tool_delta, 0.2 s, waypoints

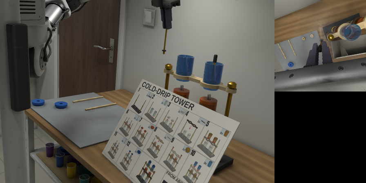R 121 100 1171, 20 97 14, 57 0 -82, 10. Base. Camera 548, 2 30 95, 100 -8 0

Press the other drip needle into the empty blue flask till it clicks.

R508554479498501506490
